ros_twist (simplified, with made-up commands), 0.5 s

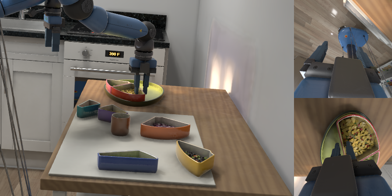R 567 -56 40, 0 1 -100, -98 22 0, 22. L 300 235 155, 0 0 -100, 0 -100 0, 94. Base. Camera -208 -1668 505, 43 86 -27, 90 -43 8

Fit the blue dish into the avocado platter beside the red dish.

right_twist: {linear: {x: -0.010, y: -0.023, z: 0.070}, angular: {x: 0.00, y: 0.00, z: 0.00}}
right_gripper: {position: 0.022}
left_twist: {linear: {x: 0.000, y: 0.000, z: 0.000}, angular: {x: 0.00, y: 0.00, z: 0.00}}
left_gripper: {position: 0.094}
cmd_vel: {linear: {x: 0.000, y: 0.000}, angular: {z: 0.000}}
